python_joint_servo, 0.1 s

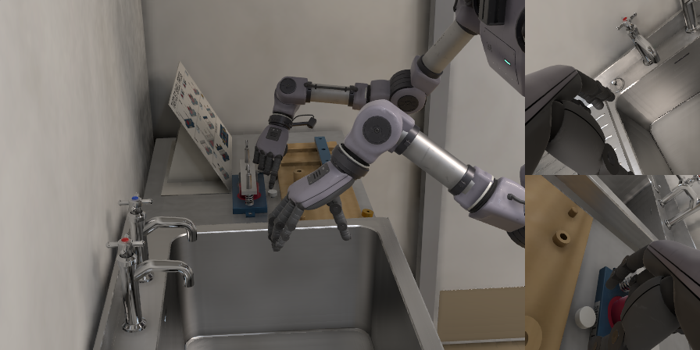R joints 23 23 71 60 -80 -87, 550 -355 57, 21 0 -98, 27 96 5, 38, tips 15 11 124, 24 84 126, 5 44 74, -11 40 66, -27 38 59. L joints 17 41 115 38 -89 16, 520 425 293, 0 0 -100, -100 0 0, 96, tips 15 12 123, 26 -105 124, 5 -106 125, -16 -106 122, -40 -102 103. Torso joints 588. Base. Camera 634 1608 923, -3 -92 -40, -100 4 -3
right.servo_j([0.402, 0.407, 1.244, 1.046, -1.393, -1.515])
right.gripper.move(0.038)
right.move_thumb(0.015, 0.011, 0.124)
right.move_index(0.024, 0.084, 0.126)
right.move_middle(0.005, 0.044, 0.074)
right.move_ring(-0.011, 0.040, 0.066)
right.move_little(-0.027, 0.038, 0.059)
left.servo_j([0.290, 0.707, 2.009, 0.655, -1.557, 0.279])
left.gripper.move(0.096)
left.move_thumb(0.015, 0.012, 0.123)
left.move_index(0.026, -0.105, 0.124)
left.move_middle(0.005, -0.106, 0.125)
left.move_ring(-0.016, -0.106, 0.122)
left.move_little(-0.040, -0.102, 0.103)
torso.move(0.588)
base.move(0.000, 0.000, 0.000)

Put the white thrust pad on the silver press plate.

right.servo_j([0.423, 0.394, 1.172, 1.045, -1.386, -1.584])
right.gripper.move(0.023)
right.move_thumb(0.015, 0.022, 0.124)
right.move_index(0.023, 0.073, 0.126)
right.move_middle(0.005, 0.044, 0.075)
right.move_little(-0.027, 0.037, 0.059)
